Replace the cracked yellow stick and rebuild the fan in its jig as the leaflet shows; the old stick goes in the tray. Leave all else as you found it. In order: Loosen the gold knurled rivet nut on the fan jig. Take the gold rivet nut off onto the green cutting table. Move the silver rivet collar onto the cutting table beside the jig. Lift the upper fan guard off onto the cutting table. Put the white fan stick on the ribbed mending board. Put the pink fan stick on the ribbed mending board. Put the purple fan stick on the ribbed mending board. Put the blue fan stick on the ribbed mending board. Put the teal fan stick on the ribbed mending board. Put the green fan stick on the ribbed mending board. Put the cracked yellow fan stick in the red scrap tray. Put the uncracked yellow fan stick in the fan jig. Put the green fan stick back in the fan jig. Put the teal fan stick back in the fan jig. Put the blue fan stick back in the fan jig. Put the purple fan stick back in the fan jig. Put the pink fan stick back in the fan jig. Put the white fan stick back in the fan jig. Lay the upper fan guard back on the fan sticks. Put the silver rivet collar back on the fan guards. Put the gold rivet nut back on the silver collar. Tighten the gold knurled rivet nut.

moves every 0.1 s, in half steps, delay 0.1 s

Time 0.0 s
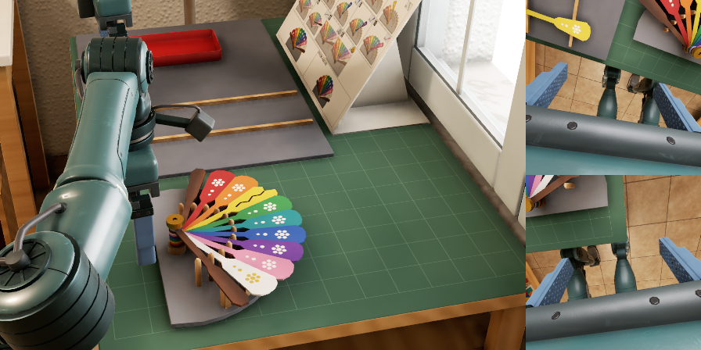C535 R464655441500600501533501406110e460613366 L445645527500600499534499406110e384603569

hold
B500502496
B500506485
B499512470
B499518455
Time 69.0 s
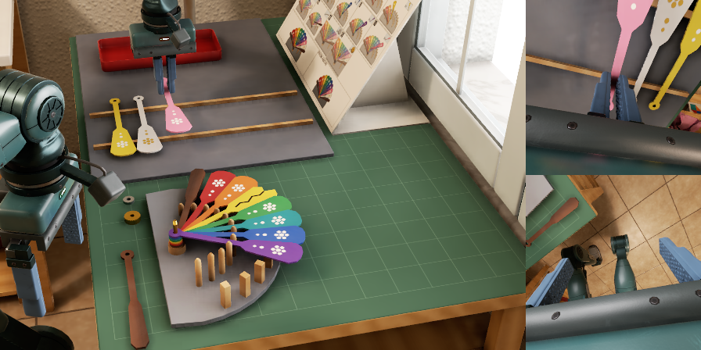C535 R445655420500600501485501401110e406613357 L456689584500600499403500474009e384632606

L500544503
L500528500500500500500
L499512499
L499504499
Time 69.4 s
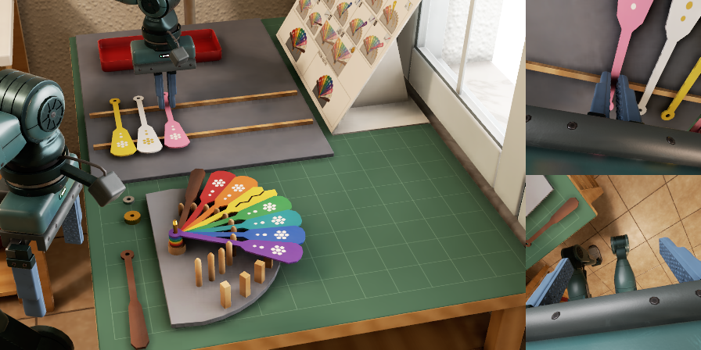C535 R445655420500600501485501401110e406613357 L456697584500600500403500475009e384632606

hold
hold
L499504499500500500513
hold
hold
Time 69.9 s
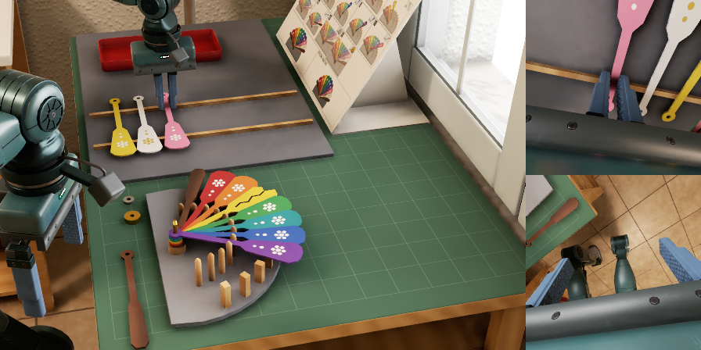C535 R445655420500600501485501401110e406613357 L456697584501600500403501475020e384632606

hold
L496496499
L496482499
L501462493499498501500
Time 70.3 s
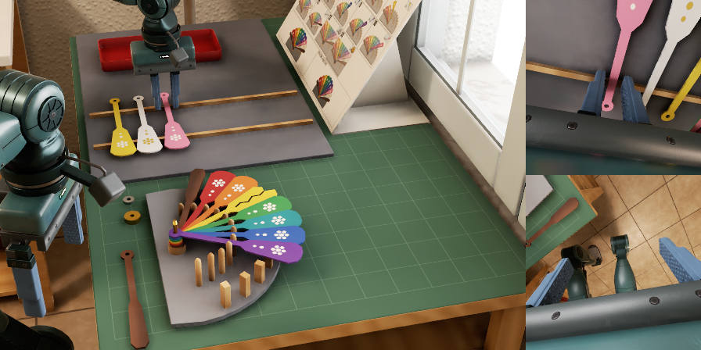C535 R445655420500600501485501401110e406613357 L456696584500600500403500475022e384632606

L507444482500494500500
L511446460500488500500
L515462436500480500500
L519480418500476500500
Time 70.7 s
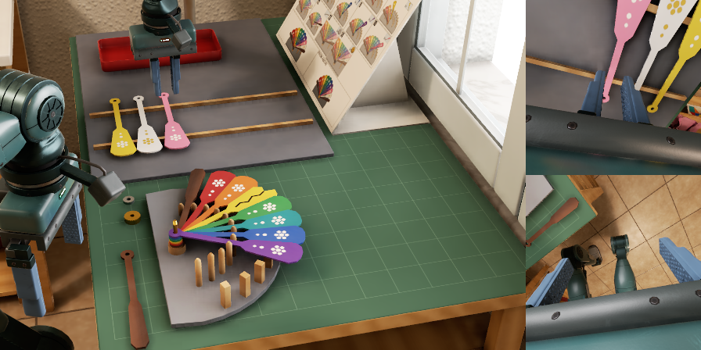C535 R445655420500600501485501401110e406613357 L458685576500600500406500466022e388631605

L522486404500472500500e565490485
Re500496500 L522488398500470500500e573484480
L523488394500468500500
L523488397499468499500
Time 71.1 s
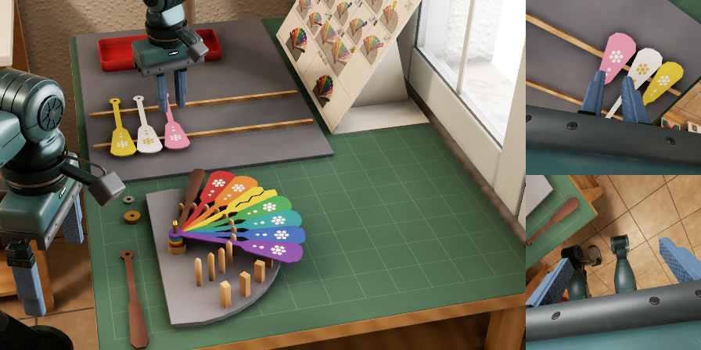C535 R445655420500600501485501401110e406613357 L463682554500600500416500446022e404629601

L523490399499470499500
L525488398500470500500
L525488398499470501500
L523488397499468499500e575484442
